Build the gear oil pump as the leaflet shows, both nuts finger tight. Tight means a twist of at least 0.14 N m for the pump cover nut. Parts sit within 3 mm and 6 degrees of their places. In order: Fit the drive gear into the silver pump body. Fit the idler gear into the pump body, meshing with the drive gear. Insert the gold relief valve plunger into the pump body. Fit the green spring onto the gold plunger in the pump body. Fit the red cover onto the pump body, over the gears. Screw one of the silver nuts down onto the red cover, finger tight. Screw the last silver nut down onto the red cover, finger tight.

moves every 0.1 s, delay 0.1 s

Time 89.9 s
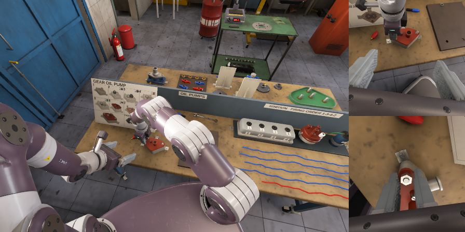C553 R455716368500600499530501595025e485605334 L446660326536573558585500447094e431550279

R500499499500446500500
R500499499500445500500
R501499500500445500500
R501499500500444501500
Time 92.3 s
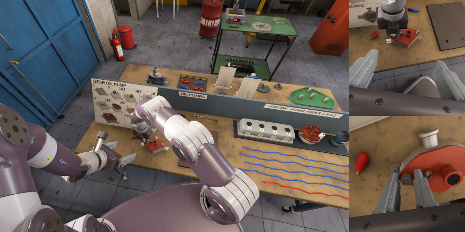C553 R456716368500600499597499476025e484605334 L446660326536573558585500447094e431550279

hold
hold
R501499499500506500484
R501499499500514500500
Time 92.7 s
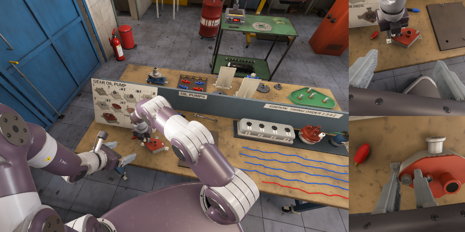C553 R456716368500600499599499487025e484604334 L446660326536573558585500447094e431550279

R500499499500526500500
R501499499500537500500
R501499499500547500500
R501499499500553500500
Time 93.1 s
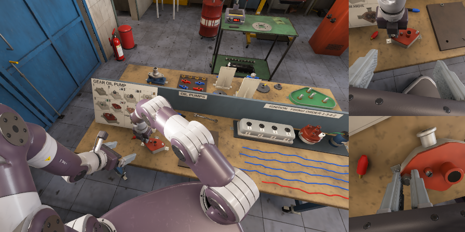C553 R455716368500600499589499454016e484604334 L446660326536573558585500447094e431550279

R501499499500555500500
R501499499500555500500
R501499499500555500500
R500499500500556500500
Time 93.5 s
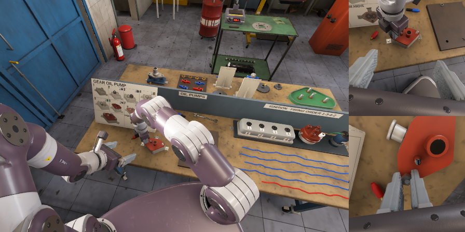C553 R456716368501600499521499402016e484604334 L446660326536573558585500447094e431550279

R500499500500556500500
R500499500500555501500
R500499500500555501500
R501499500500556500500
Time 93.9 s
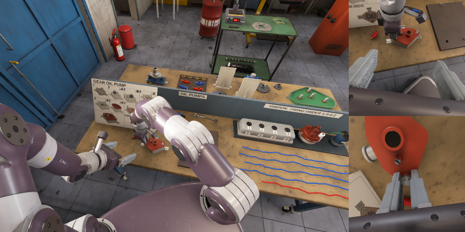C553 R455716368500600499445499417016e484605334 L446660327536573558585500447094e431550279

R501499500500556500500
R501499501500556500500
R501499501500555500500
R501499501501555500500
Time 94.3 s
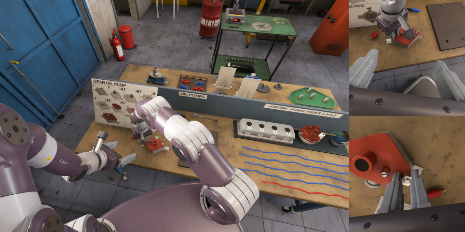C553 R456716367500600498404500473016e485605334 L446660327536573558585500447094e431550279

R501499501501555500500
R501499501500555500500
R502499501500555500500
R502499501501556500500
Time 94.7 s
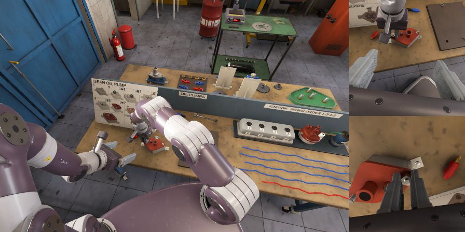C553 R455716368500600498419501558016e485605334 L446660327536573558585500447094e431550279

R502499501501556500500
R502499500500556500500
R502499500500555500500
R502499500500555499500
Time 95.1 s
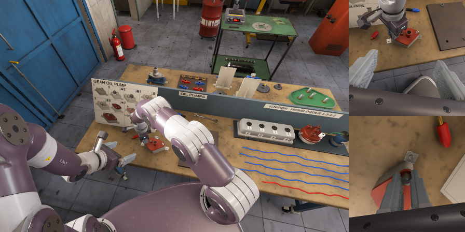C553 R455716368500600499476501597016e485605334 L446660327536573558585500447094e431550279

R502499500500556499500
R502499500500552500500
R502499500500533500500
hold
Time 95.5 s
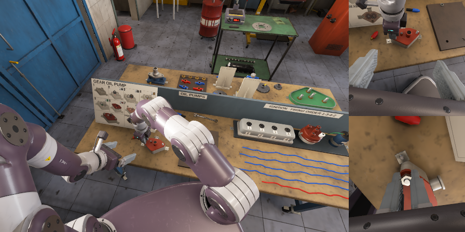C553 R455716368500600499552501586016e485605334 L446660326536573558585500447094e431550279

R502499499500502500500
hold
R502499499500499500510
R502499499500493500509
